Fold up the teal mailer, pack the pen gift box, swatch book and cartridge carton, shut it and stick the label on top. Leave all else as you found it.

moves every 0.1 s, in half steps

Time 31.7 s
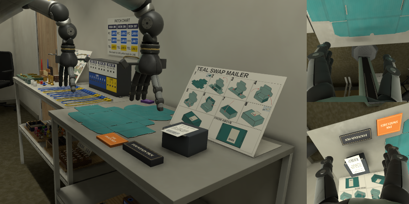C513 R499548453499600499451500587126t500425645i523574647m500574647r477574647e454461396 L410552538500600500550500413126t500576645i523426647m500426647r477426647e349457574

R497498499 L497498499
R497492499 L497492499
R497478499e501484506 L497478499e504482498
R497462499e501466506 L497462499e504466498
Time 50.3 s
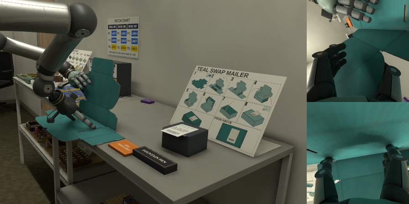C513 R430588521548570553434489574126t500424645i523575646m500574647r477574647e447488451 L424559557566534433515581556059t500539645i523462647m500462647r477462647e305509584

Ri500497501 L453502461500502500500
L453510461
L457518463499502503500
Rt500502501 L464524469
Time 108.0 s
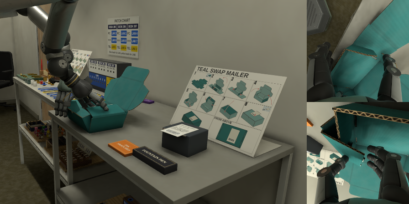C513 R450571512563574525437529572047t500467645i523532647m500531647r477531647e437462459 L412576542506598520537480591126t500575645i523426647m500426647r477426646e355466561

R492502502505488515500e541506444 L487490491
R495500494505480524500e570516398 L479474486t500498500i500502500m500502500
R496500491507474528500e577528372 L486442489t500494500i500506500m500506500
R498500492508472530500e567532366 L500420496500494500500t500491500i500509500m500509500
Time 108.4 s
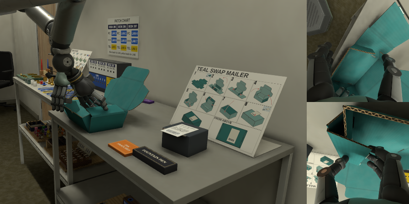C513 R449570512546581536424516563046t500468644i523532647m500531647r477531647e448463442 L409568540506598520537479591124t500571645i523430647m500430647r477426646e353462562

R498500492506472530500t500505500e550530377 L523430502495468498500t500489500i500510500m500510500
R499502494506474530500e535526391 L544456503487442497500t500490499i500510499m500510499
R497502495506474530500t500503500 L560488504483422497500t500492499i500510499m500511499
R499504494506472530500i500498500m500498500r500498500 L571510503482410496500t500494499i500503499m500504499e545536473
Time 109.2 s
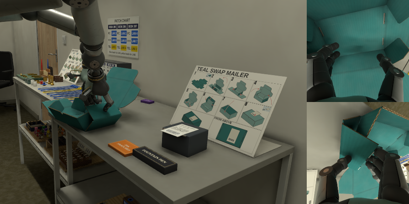C513 R449569509494586551407477529030t500478643i523527646m500525646r477525645e457471406 L432571540498600501442498582092t500557646i523448647m500448647r477431648e364472554

R507494492507472528500t500525489i500485496m500486496r500486496 L513586496499488498500t500499499r500504499
R504494491505474529500t500517494m500489498r500490498 L506574495t500501499r500504499
R505496493505474529500t500509498i500490499m500491499r500493500 L501556497t500499499r500508499
R506498495505476524500t500499504i500497501m500497501r500499502 L498538501t500498499r500510499
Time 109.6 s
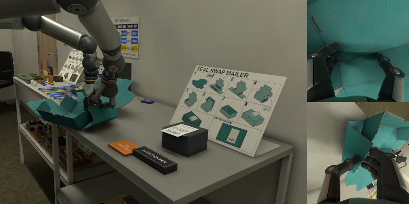C513 R451568507467580550410457510003t500495637i523517644m500516644r477513643e458475403 L434585539499600501440499580094t500558645i523447647m500446646r477438647e368483552

R504498498504484513500t500493505i500499501m500499501r500501502 L496530502t500499500i500501500m500501500r500503500
R498498501t500492506i500499501m500500501r500503502 L496530500t500485501i500507501m500507501r500503502
Rt500492505i500499500m500501500r500503501 L494526501t500483501i500507501m500508501r500503502
Rt500493504r500503501 Lt500487501i500505501m500505501r500501501
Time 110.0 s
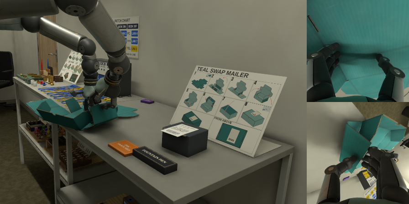C513 R451567507462578550411454505011t500488642i523519646m500516646r477516645e458476403 L434587539501600500439500580089t500555645i523447646m500448647r477442648e368485552

Rt500494502i500501500m500502500r500503501
Rt500498501i500499500m500500501r500500501 Lt500492500i500504500m500502500r500501500
Rt500498501 Lt500494500i500502500m500501500r500499500
Lt500495500
R501500502t500498501r500501500 Lt500497501i500501501m500500501
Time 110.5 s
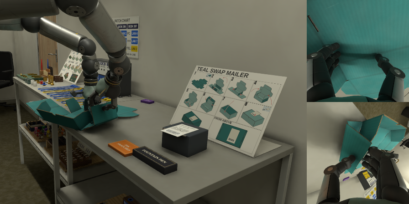C513 R451568507462578550412454505015t500484644i523519646m500517646r477517646e458477404 L434587539501600500439500580088t500554644i523447646m500448646r477442647e368485552

R503500501t500499501r500501500 Lt500498501i500500501m500499501r500499500
Lt500499501r500498500
L496524500
Li500499500m500498500
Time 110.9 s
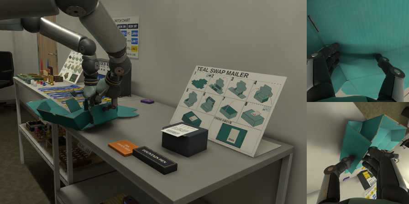C513 R451568507462578550412454505015t500483645i523518646m500517646r477518646e458477404 L434587539500600500439500580088t500555645i523448646m500449646r477442647e368485552

Li500504500m500503500
Rt500495501i500504501m500505501r500504501 L490510498t500490500i500509500m500507500r500502500
Rt500479502i500519502m500520502r500520502 L481486498t500478499i500515500m500514500r500508501e493480508
Rt500463501i500529502m500529502r500533501e499494507 L462454496t500466496i500520499m500520499r500516501
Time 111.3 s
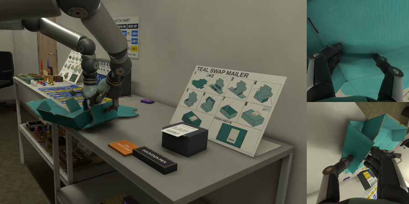C513 R452569507462578550412453505034t500475646i523527648m500526648r477527648e458477404 L432585539499600500440499580069t500543645i523457646m500457646r477446647e367483553

Rt500462500i500533500m500533500r500530501 L441424494t500468495i500518499m500518499r500517501
R488486499494506496500t500472498i500525498m500526498r500525498 L423414498499500498500t500483497i500511499m500511499r500511500
R484478504487512491500 L414418507496500496500t500511502i500496501m500496501r500508499
R483470511483516488500 L410432530489500492500i500493501
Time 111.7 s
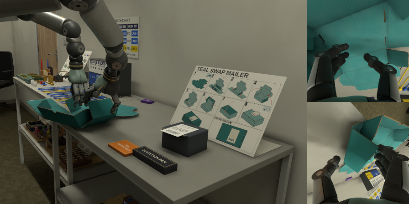C513 R450565508468582547410458513095t500443645i523556647m500556647r477556647e458473405 L417568539503600499440502580043t500527643i523467646m500467646r477460647e353472565

R485470510480518487500r500503499 L403454557483500484500r500503499
R488464508479520488500 L399468575479500477500
R487454506478520491500 L395472581477500476500e310514573
R486450507476520492500 L399474580479500475500e310518546
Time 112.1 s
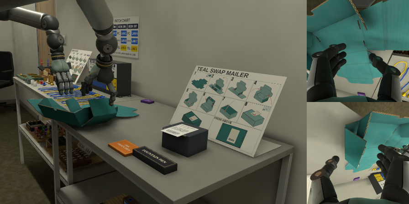C513 R449557509481591537411468532098t500442645i523557647m500557647r477557647e456464410 L396560555519597484442524578058t500538645i523463646m500463647r477462647e318471583

R484452508474520493500 L402474576479500475500
R478460513474518493500 L419480561481498480500
R470468521474514493500 L444486544487498487500
R462484528477510494500e468466592 L470494524494500492500
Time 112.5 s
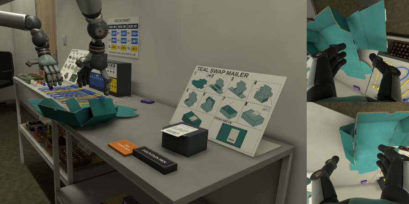C513 R443549513490597521414481548098t500441645i523557647m500557647r477557647e451455423 L381556567533591473447541574059t500539645i523463646m500463647r477462647e285477585

R454496534479506495500 L489498510
R448510535481504494500
R445520534486502494500
R444524535488500495500
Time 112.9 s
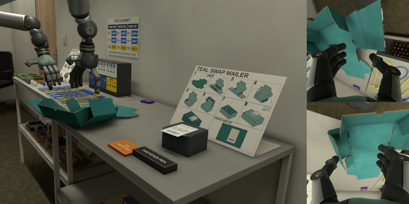C513 R433552521495600508415491552098t500441645i523557647m500557647r477557647e443452442 L380557568533590473447541574059t500539645i523463646m500463647r477462647e283478585

R444524535488500495500
R448522530490500494500
R457518526493500495500e462508559
R471512514495500498500e472504538
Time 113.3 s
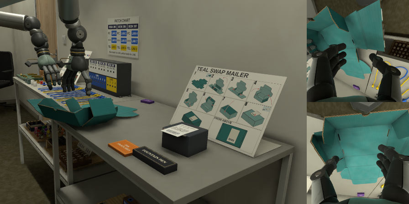C513 R422557528499600501415499552098t500441645i523557647m500557647r477557647e435454457 L380557568533590473447541574059t500539645i523463646m500463647r477462647e283478585

hold
hold
hold
hold
